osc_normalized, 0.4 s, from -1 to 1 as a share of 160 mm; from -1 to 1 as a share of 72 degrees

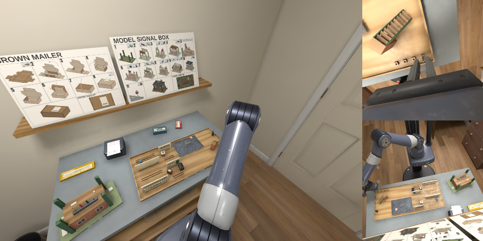R 377 -473 68, -1 0 -100, -4 -100 0, 17. Base. Camera 16 109 755, 68 -39 -62, -50 -87 0

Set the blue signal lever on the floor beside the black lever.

[-0.005, 0.003, -0.168, -0.002, -0.005, 0.007, 0.70, 0.000, 0.000, 0.000]
